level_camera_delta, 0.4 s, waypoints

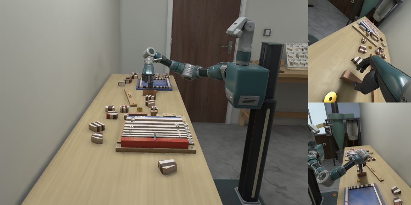R -11 425 1633, 0 100 0, -1 0 -100, 36, tips 15 22 124, 24 72 125, 6 72 125, -10 41 66, -21 39 59. Base. Camera 1316, 1 32 95, 100 -3 0

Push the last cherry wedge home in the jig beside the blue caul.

R501528502500500500485t500508500i500492500m500491500r500500500l500500500 B500500500
